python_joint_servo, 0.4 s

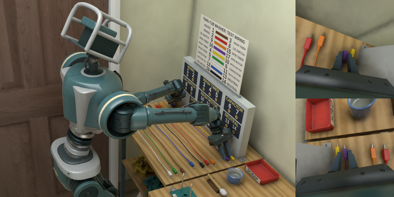R joints 88 17 -123 60 -103 75 -40, 595 -253 21, 15 -49 -86, -99 -6 -14, 20. L joints 46 -7 2 53 -36 -83 92, 639 277 19, 27 48 -83, 96 -8 26, 16. Torso joints 395. Base. Camera -505 -1315 1149, 45 74 -49, 87 -49 5
right.servo_j([1.528, 0.297, -2.152, 1.055, -1.799, 1.301, -0.696])
right.gripper.move(0.020)
left.servo_j([0.795, -0.118, 0.029, 0.918, -0.630, -1.447, 1.604])
left.gripper.move(0.016)
torso.move(0.395)
base.move(0.000, 0.000, 0.000)

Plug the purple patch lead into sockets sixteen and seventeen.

right.servo_j([1.523, 0.298, -2.153, 1.049, -1.798, 1.299, -0.694])
right.gripper.move(0.000)
left.servo_j([0.796, -0.118, 0.030, 0.911, -0.630, -1.444, 1.606])
left.gripper.move(0.000)
